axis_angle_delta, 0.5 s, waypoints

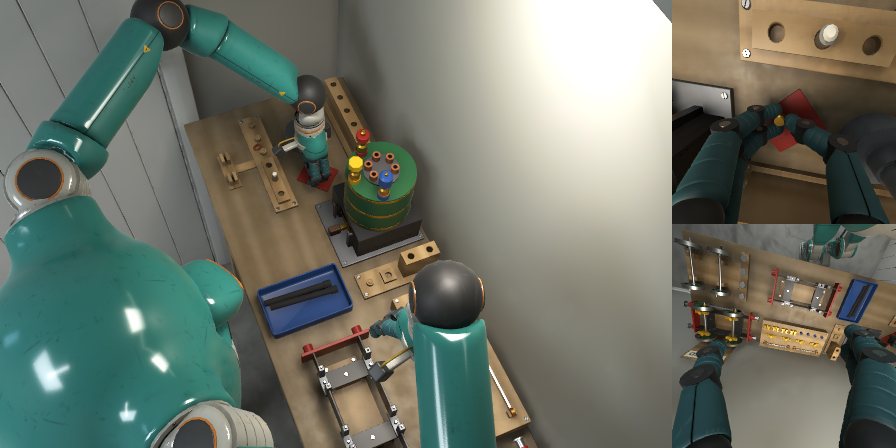R 294 -302 405, 1 -1 -100, 0 100 -1, 126, tips 0 -75 146, 12 74 147, -12 74 147. L 507 220 20, -3 -11 -99, 18 98 -11, 0, tips 0 9 144, 12 -10 147, -12 -7 146. Base. Camera 30 -445 1277, 31 38 -87, 80 -61 2

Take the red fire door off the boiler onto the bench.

right position: 0.1 -0.1 -0.1; rotation: 0.08 0.99 0.09 0.1; index: 0.0 0.0 0.0; middle: 0.0 0.0 0.0
left position: -0.1 0.0 -0.2; rotation: -0.13 0.99 -0.09 0.1; gripper: 2.2; thumb: 0.0 1.2 0.2; index: 0.0 -0.9 0.0; middle: 0.0 -1.2 0.1
